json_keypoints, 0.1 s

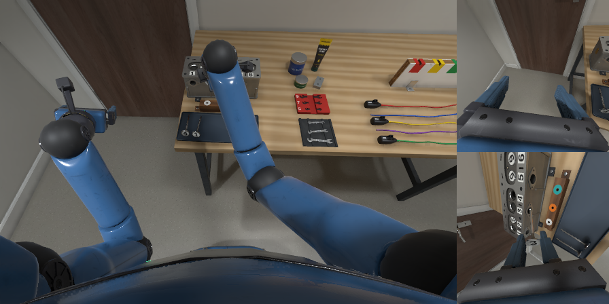R 655 38 190, 61 14 -78, -74 -26 -62, 30. L 514 366 211, 80 29 -53, 15 -94 -29, 94. Camera 98 -2 671, 51 -1 -86, -3 -100 0
{"right": {"points": [581.6, 21.2, 283.7, 673.3, 44.6, 205.8, 636.1, 31.7, 174.4]}, "left": {"points": [418.1, 331.2, 274.5, 522.3, 312.2, 194.3, 505.2, 419.8, 227.6]}}

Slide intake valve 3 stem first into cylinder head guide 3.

{"right": {"points": [621.7, 13.8, 312.1, 697.8, 37.3, 221.7, 681.1, 38.0, 210.1]}, "left": {"points": [418.2, 331.0, 274.6, 522.4, 312.0, 194.3, 505.3, 419.7, 227.7]}}
